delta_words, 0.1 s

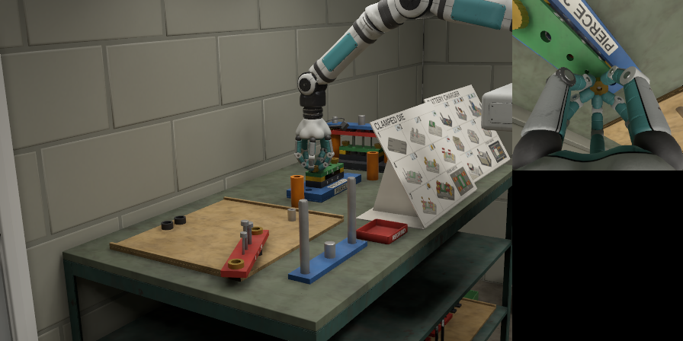R 156 455 1913, 0 100 1, -68 0 -73, 16, tips 0 -18 145, 20 -7 144, 3 16 143, -9 11 143, -14 -3 142. Base. Camera 544, -1 23 97, 100 4 0

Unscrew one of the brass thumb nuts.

R right 2 up 2 near 5 ccw 25 open 19t498538466i452514447m491454456r526467456l541509455 B500500500
